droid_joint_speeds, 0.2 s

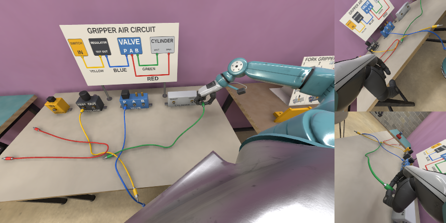R joints 106 100 -113 109 115 -56 -57, 351 -430 990, -1 0 -100, 58 82 0, 1, tips 18 35 105, 19 57 108, 6 45 63. L joints 92 103 -104 127 97 -41 -27, 330 371 979, -1 0 -100, -73 68 0, 9, tips 18 -30 106, 18 -65 107, 7 -43 74. Torso joints 355. Base. Head -35 49. Camera 116 -44 1408, 54 -37 -75, -57 -82 0

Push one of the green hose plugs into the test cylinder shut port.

[0.00, 0.00, 0.00, 0.00, 0.00, 0.00, 0.00, 1.00, 0.000, 0.000, 0.000, 0.000, 0.000, 0.000, 0.000, 0.000, 0.000, 0.00, 0.00, 0.00, 0.00, 0.00, 0.00, 0.00, 0.90, 0.000, 0.000, 0.000, 0.000, 0.000, 0.000, 0.000, 0.000, 0.000, 0.000, 0.000, 0.000, 0.00, 0.00, 0.00]
